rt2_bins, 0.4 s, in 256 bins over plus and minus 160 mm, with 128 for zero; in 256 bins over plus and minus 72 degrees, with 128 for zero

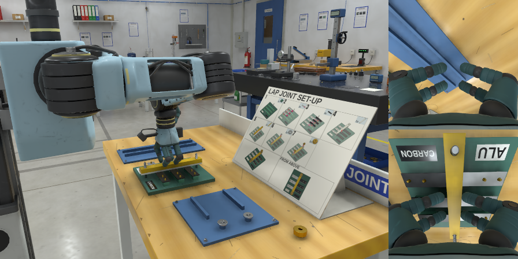R 361 69 41, 2 0 -100, 9 100 0, 25, tips 19 -21 108, 19 21 108, -19 21 108, -19 -20 108. L 499 363 86, 0 0 -100, 73 68 0, 19, tips 19 18 109, 19 -17 109, -19 -17 109, -19 17 109. Base. Camera 6 -778 425, 45 85 -28, 88 -48 -2

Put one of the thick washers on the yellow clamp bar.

0 130 60 148 128 129 128 195 128 128 128 128 128 128 128 128 128 128 128 128 128 128 128 128 128 128 212 128 128 128 128 128 128 128 128 128 128 128 128 128 128 128
